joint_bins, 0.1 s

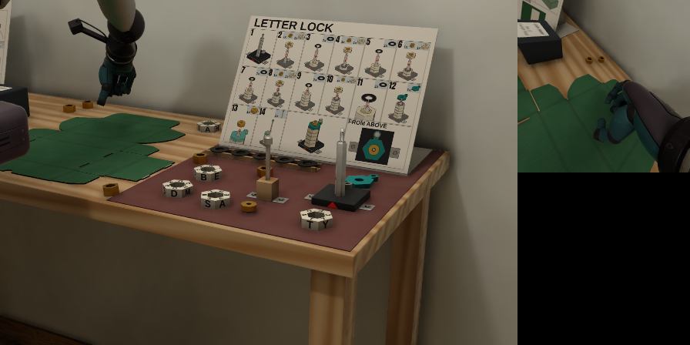R joints 13 51 17 89 50 24 -70, 625 109 67, -14 26 -96, 89 46 -1, 19, tips 16 23 106, 17 71 108, 6 44 74, -10 40 66, -22 39 60. Torso joints 746. Base. Camera -751 -866 465, 87 37 -32, 39 -92 1

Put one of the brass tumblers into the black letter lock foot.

117 136 123 111 124 134 140 53 128 128 128 128 128 128 128 128 128 128 128 128 128 128 128 128 128 128 128
